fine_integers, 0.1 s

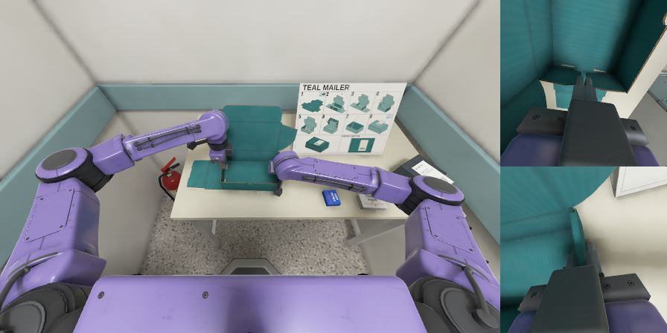R 518 -117 24, 53 -2 -85, -4 -100 0, 14. L 506 110 69, 1 1 -100, -100 6 -1, 3. Base. Head 0 55. Camera 117 2 610, 58 0 -82, 0 -100 0
51788,-11737,2358,30062,-620,8583,1377,50569,10959,6918,-21478,22714,2,325,0,0,0,-7,9608

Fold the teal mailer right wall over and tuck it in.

52217,-11873,1264,30013,-581,8803,1022,50699,10237,7857,-21712,22668,6,1165,8,-1,0,-3,9607
